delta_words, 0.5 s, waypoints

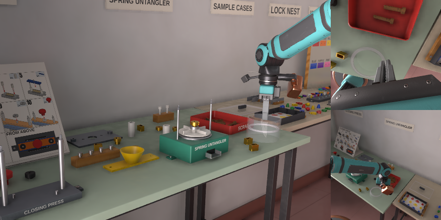R 372 329 1347, 0 100 0, 32 0 95, 4. Camera 396, 0 23 97, 100 -2 0

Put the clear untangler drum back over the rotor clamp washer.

R left 28 up 132 near 18 tipaway 0 close 4
